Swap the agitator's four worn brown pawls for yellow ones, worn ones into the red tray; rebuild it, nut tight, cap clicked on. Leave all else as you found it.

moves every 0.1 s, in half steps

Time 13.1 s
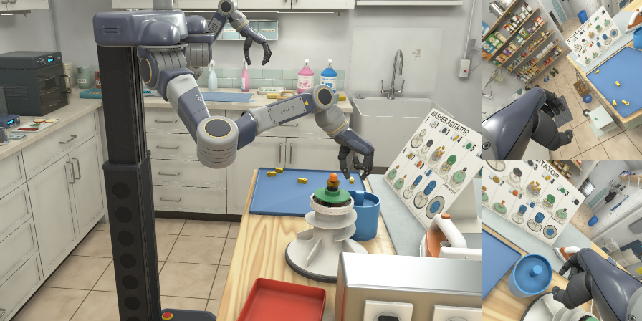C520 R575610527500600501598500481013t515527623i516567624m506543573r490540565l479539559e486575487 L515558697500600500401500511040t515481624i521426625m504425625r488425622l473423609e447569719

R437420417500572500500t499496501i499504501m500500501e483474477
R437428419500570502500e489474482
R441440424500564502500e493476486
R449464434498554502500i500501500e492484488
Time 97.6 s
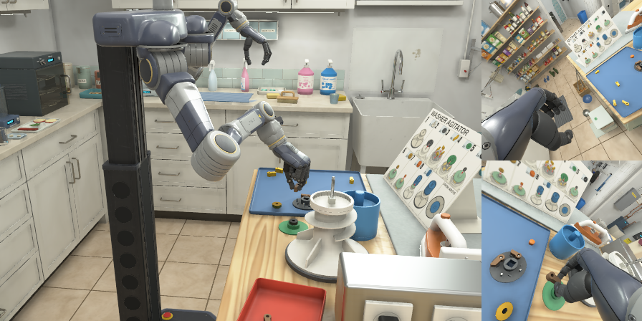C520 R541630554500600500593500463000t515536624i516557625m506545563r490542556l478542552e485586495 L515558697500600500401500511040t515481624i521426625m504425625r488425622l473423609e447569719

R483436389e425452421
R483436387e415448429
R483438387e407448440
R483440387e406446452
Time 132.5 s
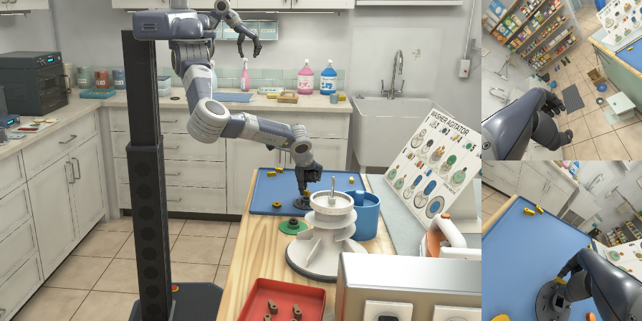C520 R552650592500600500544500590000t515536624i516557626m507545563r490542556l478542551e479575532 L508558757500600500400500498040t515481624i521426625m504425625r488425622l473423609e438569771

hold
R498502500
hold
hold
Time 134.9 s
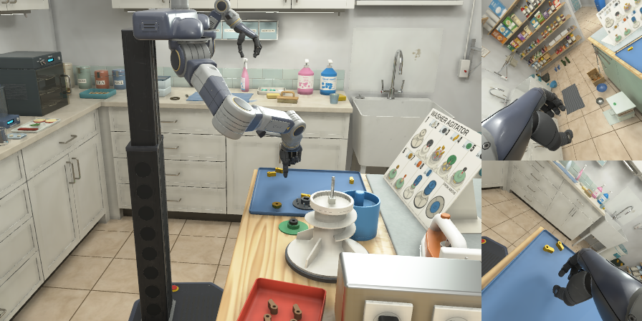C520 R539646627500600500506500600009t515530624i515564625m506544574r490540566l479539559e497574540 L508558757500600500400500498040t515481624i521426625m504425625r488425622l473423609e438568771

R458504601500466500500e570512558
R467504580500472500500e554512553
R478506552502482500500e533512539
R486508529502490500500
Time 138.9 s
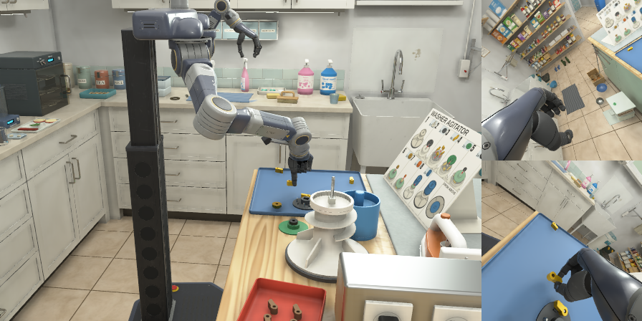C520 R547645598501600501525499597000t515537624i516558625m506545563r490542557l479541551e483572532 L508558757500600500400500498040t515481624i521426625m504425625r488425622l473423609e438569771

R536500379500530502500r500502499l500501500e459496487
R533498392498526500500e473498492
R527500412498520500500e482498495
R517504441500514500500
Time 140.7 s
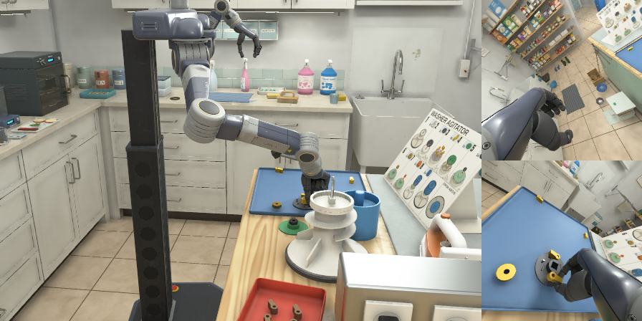C520 R555650573500600500543500590000t515537624i516558625m506545563r490543556l478542551e476575531 L508558757500600500400500498040t515481624i521426625m504425625r488425622l473423609e438569771

R498506500
R498502500
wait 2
Rt502510497
hold
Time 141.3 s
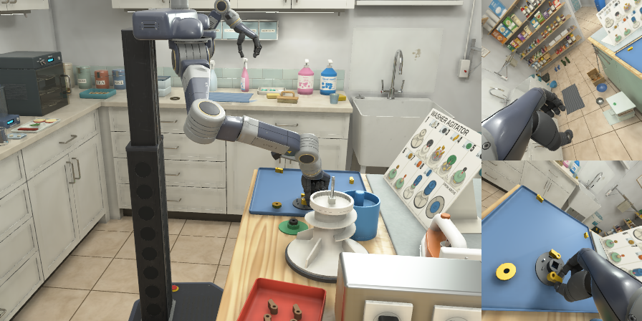C520 R555651573500600500543500590000t515537624i516558625m506545563r490543556l478542551e476575531 L508558757500600500400500498040t515481624i521426625m504425625r488425622l473423609e438569771

R496500502
hold
hold
hold
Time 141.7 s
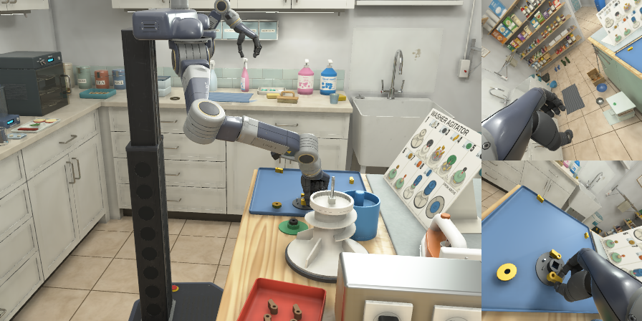C520 R555651574500600500543500590000t515537624i516558625m506545563r490543556l478542551e476575531 L508558756500600500400500498040t515481624i521426625m504425625r488425622l473423609e438569771

R500506500t501505499i500495499
R498512500t499500500i500499500
R498508500t500499500i500501500
Rt500497500i500503500
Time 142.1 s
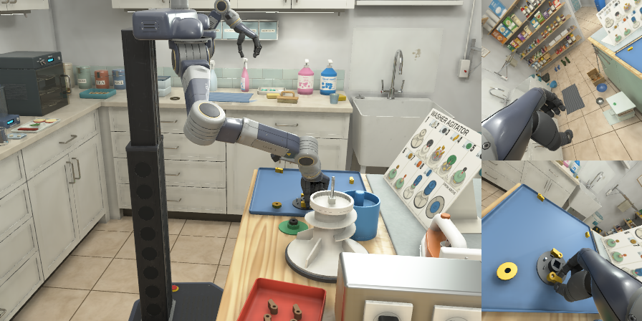C520 R555652574500600500543500590001t514536625i516559625m506545563r490543556l478542551e476576532 L508558757500600500400500498040t515481624i521426625m504425625r488425622l473423609e438569771

hold
hold
Rt501498500i499500500m500500502r500499502l500499501
Rm500501504r500500503l500500503
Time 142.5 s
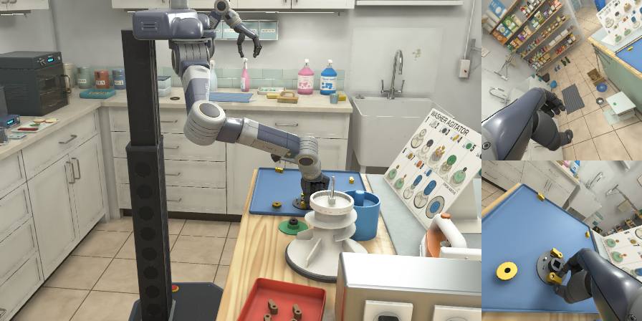C520 R555652574500600500543500590005t515533624i515562625m506545564r490543557l478541552e476576532 L508558757500600500400500498040t515481624i521426625m504425625r488425622l473423609e438569771

R498496500t500498500m500499506r500500504l501498505
R498478500i500501500r500499504l500499503e501482492
R498460506t500497500i500502500m500498506r500500503l501497504
R492462527t500498500r500497504
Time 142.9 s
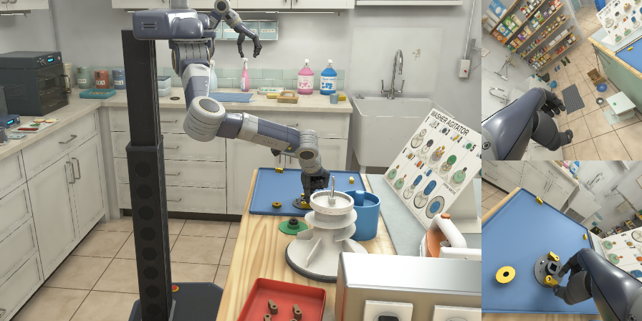C520 R554647575500600500543500590007t515531624i515563625m507544571r490542561l478539557e476573531 L508558756500600500400500498040t515481624i521426625m504425625r488425622l473423609e438569771

R486474553500502500500m500499504l501499503
R481488589500506500500m500500502r500498503e510488497
R476498618500508500500m500500502r500500502e528490502
R471502632500508500500l500500501e545492510
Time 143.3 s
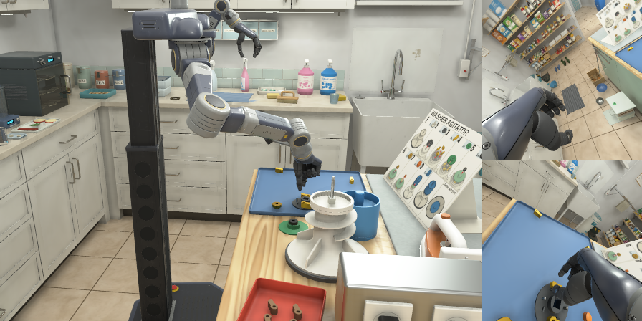C520 R550645596500600499547501588008t515530624i515564625m507543574r490540565l479539559e479571530 L508558756500600500400500498040t515481624i521426625m504425625r488425622l473423609e438569771

R471504634500510498500r500500501e559496517
R471504636502510498500r500500501e564514529
R469502636502508500500e556546547
R469502636500510500500
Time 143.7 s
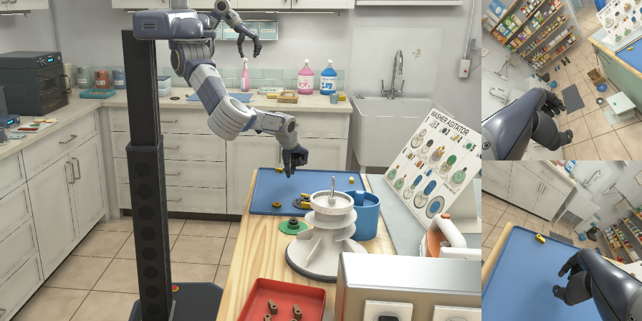C520 R544646627500600500552501585008t515530624i515564625m507543574r490540566l479539559e492574537 L508558757500600500400500498040t515481624i521426625m504425625r488425622l473423609e438568771

R471502632500510498500
R476502618500508498500
R480502597500508500500
R485506565
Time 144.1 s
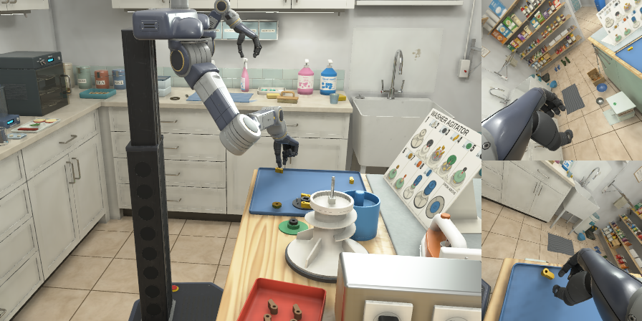C520 R539647651499600500557501582008t515530624i515564625m507543574r490540566l479539559e499591554 L508558757500600500400500498040t515481624i521426625m504425625r488425622l473423609e438569771

R491510535502502498500
R495506512502502498500
R496502500
hold
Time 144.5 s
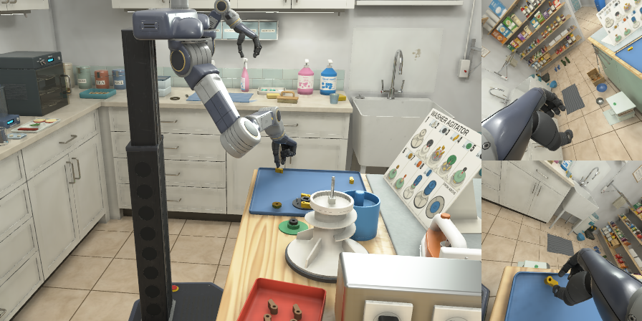C520 R538648654500600500558500581008t515530624i515564625m507543574r490540566l479539559e499594558 L508558757500600500400500498040t515481624i521426625m504425625r488425622l473423609e438569771

hold
hold
hold
hold
R500498496
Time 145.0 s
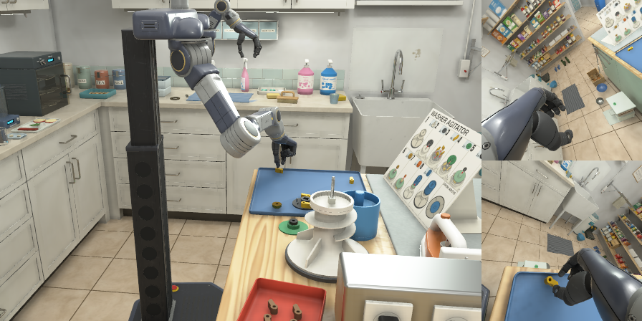C520 R538648654500600500558500581008t515530624i515564625m507543574r490540566l479539559e499594558 L508558757500600500400500498040t515481624i521426625m504425625r488425622l473423609e438569771

hold
hold
hold
R502510494
R505522492t500504500i500496500
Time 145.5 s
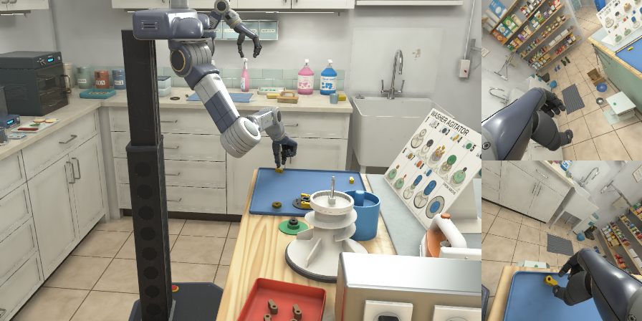C520 R539649654500600500558500581008t515530624i515564625m507543574r490540566l479539559e499594558 L508558757500600500400500498040t515481624i521426625m504425625r488425622l473423609e438569771

R502526494t500505500i500495500
R500524496t500505500i500495500
R498514498t500505500i501495500
Rt500505500i501495500
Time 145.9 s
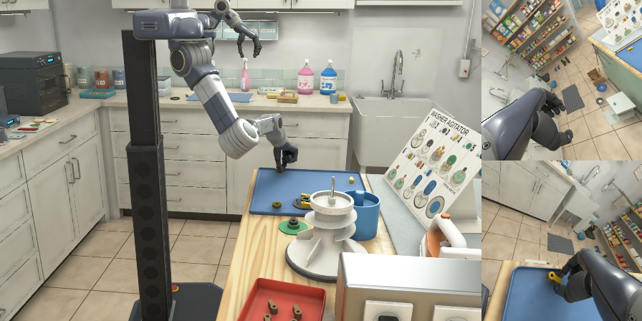C520 R540654653500600500558500581001t515535625i516559626m507543574r490540566l479539559e498595558 L508558757500600500400500498040t515481624i521426625m504425625r488425622l473423609e438569771

Rt500501499i500498499
R498500498t501505498i501494498m500500499r500500499l500501499
Rt501509496i501490496m500500497r500500497l501501498
Rt501512496i502489496l501501497
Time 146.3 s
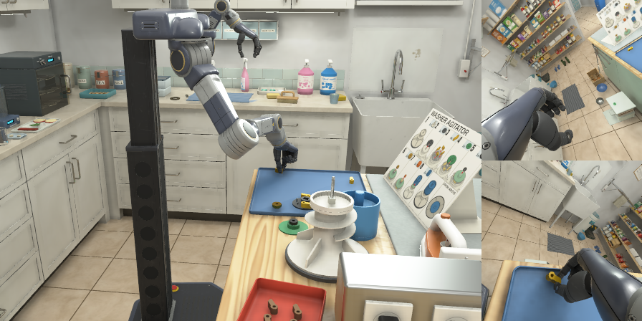C520 R540654653500600500558500581000t515536624i516557625m507543573r490540565l479539558e498595558 L508558757500600500400500498040t515481624i521426625m504425625r488425622l473423609e438569771

Rm500500497r500500497
Ri502489496m500500497r500500497l501500498
R498496498m500500497r500500497l500500498
R498480498m500500497r500500497l500500498e510490497
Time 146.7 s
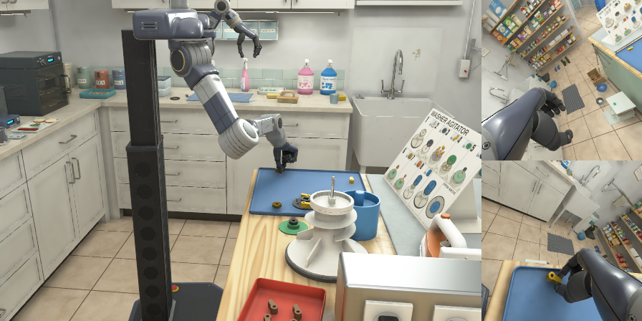C520 R540654653500600500558500581000t515536624i516557625m507543569r490540561l479540556e498595558 L508558757500600500400500498040t515481624i521426625m504425625r488425622l473423609e438569771

R498464494500502500500e511486493
R500462478500512500500m500500497r500501497l500501498e491494485
R502468456500526500500e466504477
R502480422500542500500e431514466
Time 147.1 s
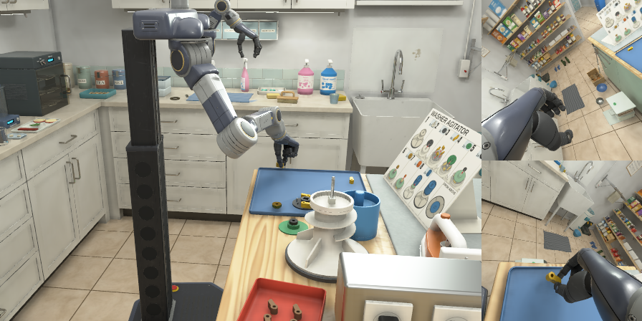C520 R540647648500600500566500575000t515536624i516557625m507543566r490541558l479541553e496594555 L508558757500600500400500498040t515481624i521426625m504425625r488425622l473423609e438569771

R503492394500558500500t502511497m500500497r499501498l500501498e405520462
R504498378500566500500
R504500372500570500500
R506500372498572500500m500501499r500502499
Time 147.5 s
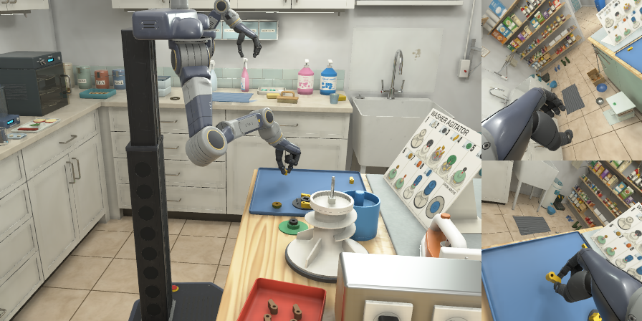C520 R541645623500600501593499536000t515536624i516557625m507544564r490542556l478541551e473598547 L508558757500600500400500498040t515481624i521426625m504425625r488425622l473423609e438569771

R506500372498572500500
R506500372498570502500
R506500376498568502500
R505500390500562500500e467502505
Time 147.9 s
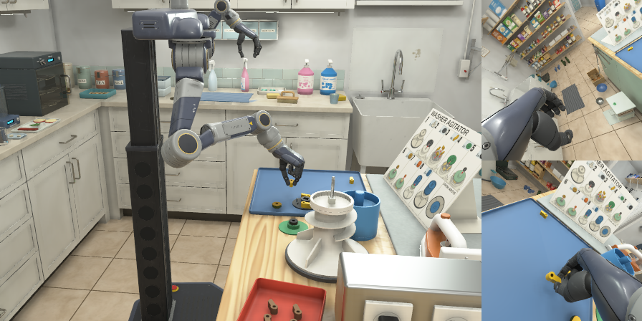C520 R543645596500600500599500483000t515536624i516557625m507545563r490543556l478542551e457600548 L508558757500600500400500498040t515481624i521426625m504425625r488425622l473423609e438569771

R503500410500550500500e489490489
R501504440498532500500e501490490
R501508466498518502500
R499506484
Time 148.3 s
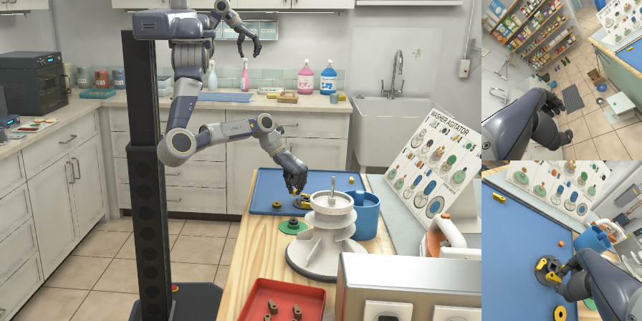C520 R544646581500600500590500457000t515536624i516557625m507545563r490543556l478542551e455598547 L508558757500600500400500498040t515481624i521426625m504425625r488425622l473423609e438569771

hold
hold
hold
R498500500
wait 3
R498502498
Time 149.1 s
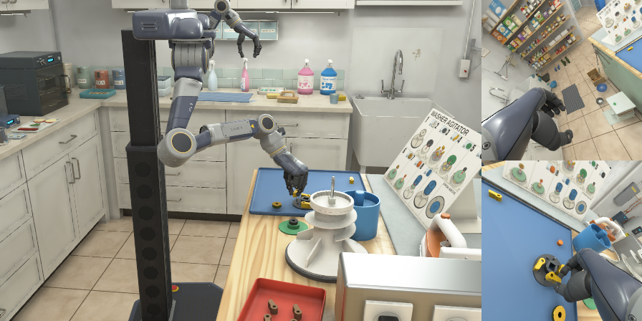C520 R544647581500600500590500457000t515536624i516557625m507545563r490543556l478542551e455598547 L508558757500600500400500498040t515481624i521426625m504425625r488425622l473423609e438569771

R500506498
R500510498
R498514500
R498512498500500498500
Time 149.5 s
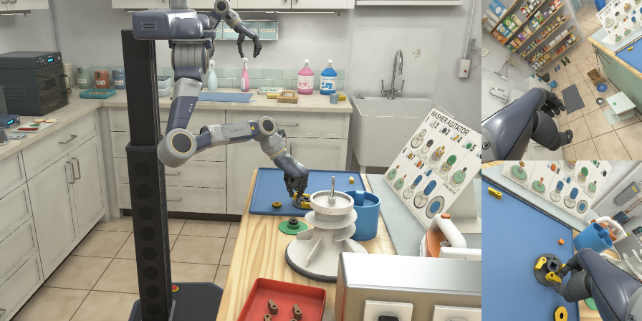C520 R544649581500600500590500457000t515536624i516557625m507545563r490543556l478542551e455599547 L508558757500600500400500498040t515481624i521426625m504425625r488425622l473423609e438569771

R498510498
hold
R498502500
hold
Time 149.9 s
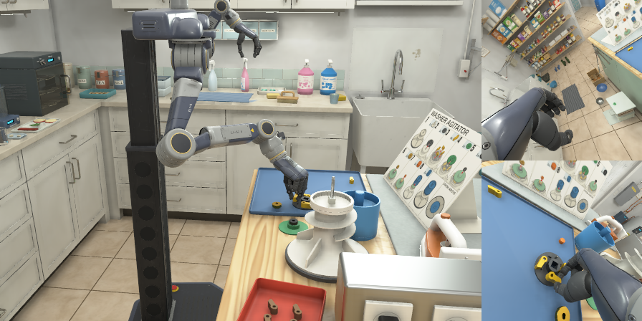C520 R544651581500600500590500457000t515536624i516557625m507545563r490543556l478542551e454599547 L508558757500600500400500498040t515481624i521426625m504425625r488425622l473423609e438569771

R498500500
hold
hold
hold
R498506500t501508497i501492497
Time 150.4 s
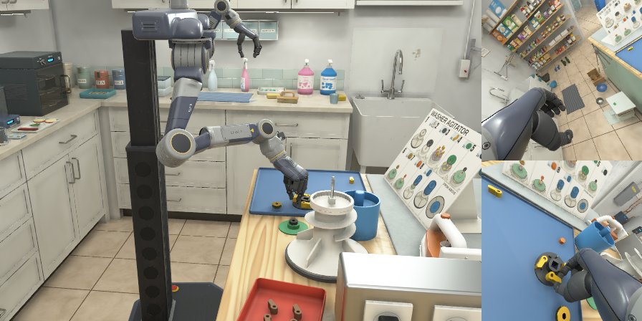C520 R544651581500600500590500457000t515536624i516557625m507545563r490543556l478542551e454599547 L508558757500600500400500498040t515481624i521426625m504425625r488425622l473423609e438569771

R498512500t500503499i500497499
Rt500499500i500501500
R498502498t500498500i500502500
Rt500497500i500503500
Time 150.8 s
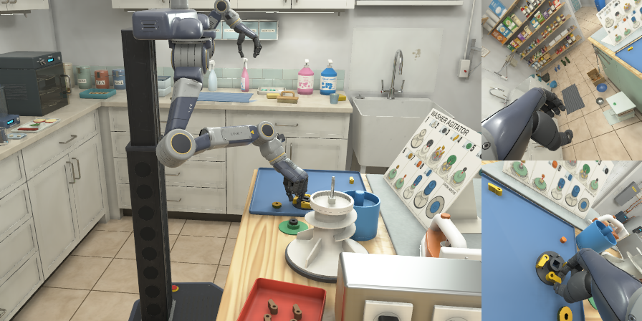C520 R544652581500600500590500457002t515535624i516559625m507545563r490543556l478542551e454599548 L508558757500600500400500498040t515481624i521426625m504425625r488425622l473423609e438569771

Rt500497500
Ri500502500m500500501
Rm500499505r500499502l500499504
R498496500i499501500m500499504r500498506l500499503
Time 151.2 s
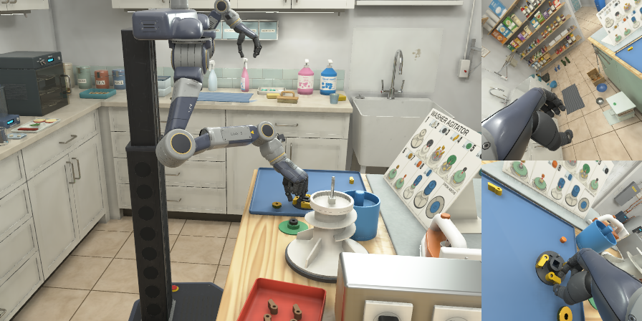C520 R544652581500600500590500457006t515532624i516561625m507544565r490543556l478541552e454599548 L508558757500600500400500498040t515481624i521426625m504425625r488425622l473423609e438569771

R498480500m499499507r500498504l501498506
R500464502t500498500i499502500m499500505r500498506l501499504
R513462511500496500500m500500505r500499505l500500503
R530466527500494500500m500500502l500500502
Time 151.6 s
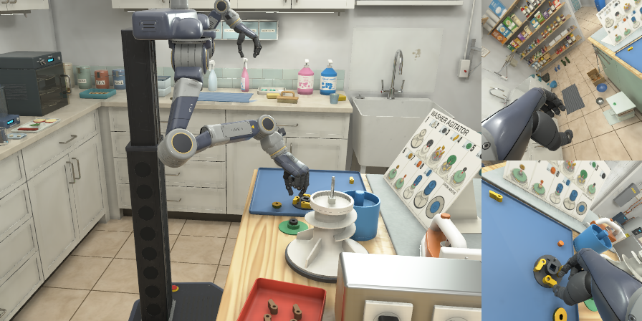C520 R545646582500600500591500458007t515531624i515563625m506543571r490540563l479540557e456599547 L508558757500600500400500498040t515481624i521426625m504425625r488425622l473423609e438569771

R552476548500490500500m500500502
R573488568500486500500m500500502r500500501e594516528
R584494579500482500500r500500501l501500501e610506529
R590494584500482500500e614494531
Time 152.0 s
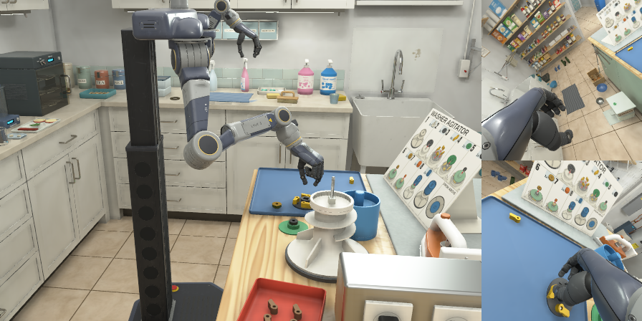C520 R560643596499600500595501467008t515530624i515564625m507543574r490540566l478539559e476602553 L508558757500600500400500498040t515481624i521426625m504425625r488425622l473423609e438569771

R592490584500482498500e615482535
R590490584500482496500e611472537
R590490582500482496500e605464543
R590490582500482498500e598460552
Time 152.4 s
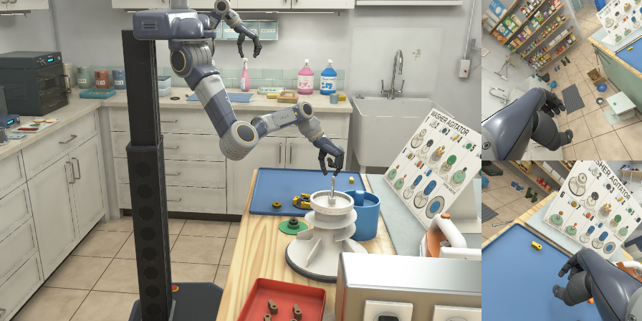C520 R581641615499600500598501481008t515530624i515564625m507543574r490540566l479540559e501596562 L508558757500600500400500498040t515481624i521426625m504425625r488425622l473423609e438569771

R588490579500484498500e589458559
R582494573502484498500e575460562
R566510556502486496500e550472554
R545528536500492496500
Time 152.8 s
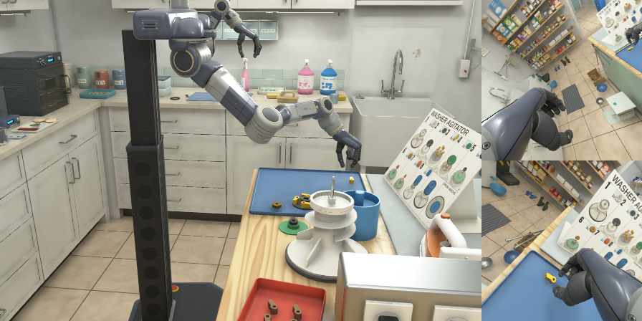C520 R598642631499600500600501493008t515530624i515564625m507543574r490540566l479540559e517588575 L509558757500600500400500498040t515481624i521426625m504425625r488425622l473423609e438569771

R523534516
R508528501
R500516494
hold
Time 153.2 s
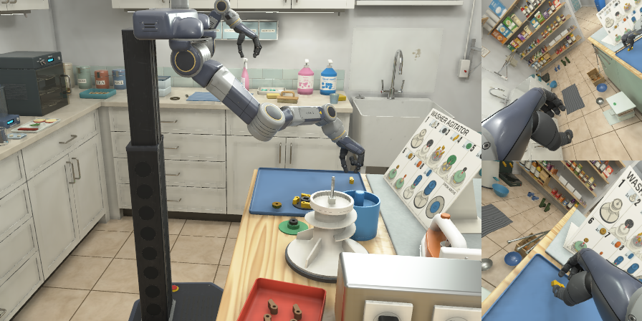C520 R601648634500600500600500494008t515530624i515564625m507543574r490540566l479540559e518588580 L508558757500600500400500498040t515481624i521426625m504425625r488425622l473423609e438569771

hold
hold
hold
R501510492500504500500
R501522488500508500500t500504500i500496500
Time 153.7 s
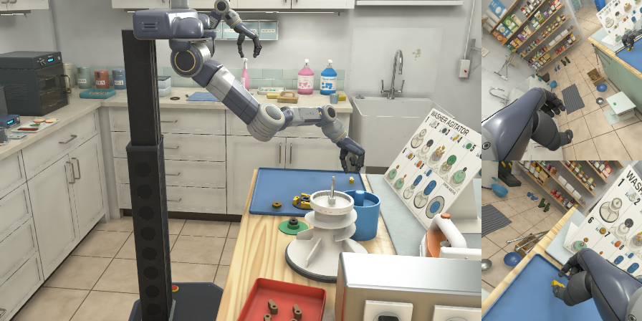C520 R602649633500600500600500492008t515530624i515564625m507543574r490540566l479540559e518589580 L508558757500600500400500498040t515481624i521426625m504425625r488425622l473423609e438569771

R499526490500506500500i501495500
R498524494t500504500i501495500
R498514498t500504500i501495500
Rt500504500i500495500
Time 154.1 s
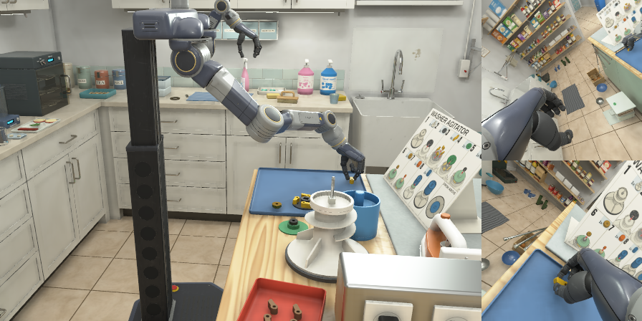C520 R602654632500600500599500490002t515534624i516558626m507543574r490540566l479540559e518590581 L508558757500600500400500498040t515481624i521426625m504425625r488425622l473423609e438569771

Rt500499500i500495500
Rt500503499i500496498
Rt501508497i502492496m500500498r500500498l500500498
Rt502513496i502490496m500500497r500500497
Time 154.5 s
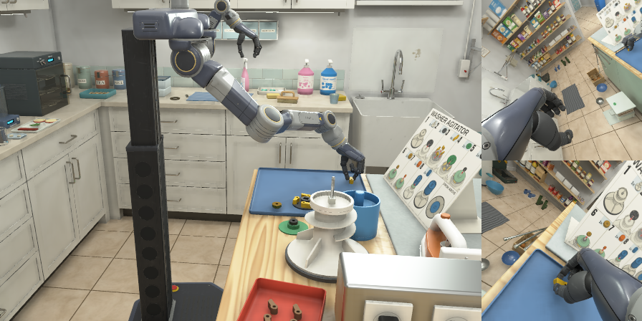C520 R602654632500600500599500490001t515534624i516556625m507543574r490540566l479540559e518590581 L508558757500600500400500498040t515481624i521426625m504425625r488425622l473423609e438569771

Rl500500497
Rm500500497r500500497
R498496498t501510497i501490496m500500497r500500497l501501498
R498480498m500500497l501501498
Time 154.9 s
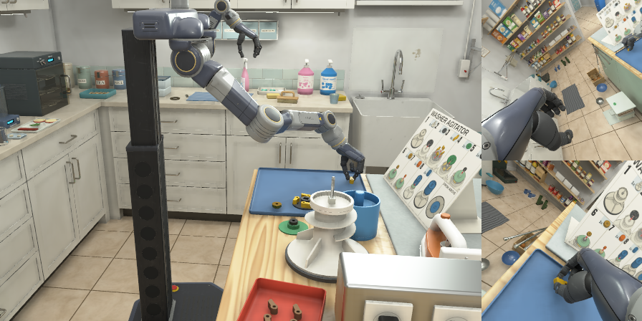C520 R602654632500600500599500490000t515535624i516556625m507543570r490540562l479540556e518590581 L508558757500600500400500498040t515481624i521426625m504425625r488425622l473423609e438569771

R496462496502502500500m500500497r500500497l501501498
R489444487e502486474
R480438474500504500500m500500497r500501497l500500498e495488461
R460456449500510500500e474506450
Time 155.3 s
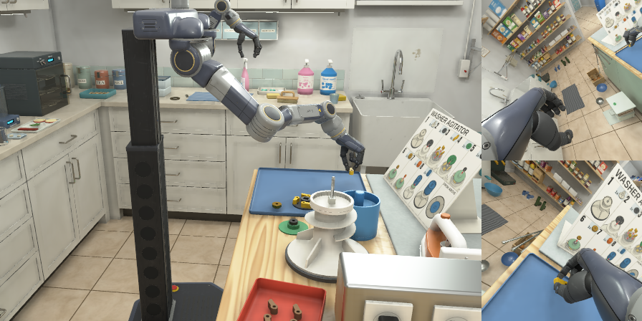C520 R600643630500600500599500488000t515535624i516556625m507543567r490540559l479541554e517588576 L508558757500600500400500498040t515481624i521426625m504425625r488425622l473423609e438569771

R442482427500514500500m500500497r500501498l500500498e451524442
R429502410500518500500e431534438
R424510401500520502500m500501498r499501498l500501498
R420512401500520502500
